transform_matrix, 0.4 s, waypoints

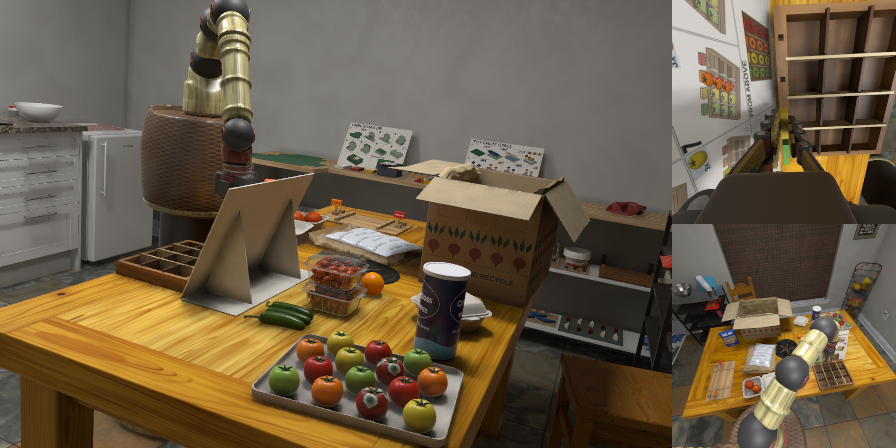R 582 -432 879, -1 0 -100, -99 -15 1, 11. Base. Camera 1622 -1582 1302, -52 83 -22, 83 55 11
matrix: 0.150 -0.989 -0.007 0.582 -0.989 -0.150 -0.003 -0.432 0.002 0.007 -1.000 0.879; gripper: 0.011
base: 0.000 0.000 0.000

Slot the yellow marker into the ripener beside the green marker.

matrix: 0.150 -0.989 -0.006 0.582 -0.989 -0.150 -0.004 -0.432 0.003 0.006 -1.000 0.871; gripper: 0.000
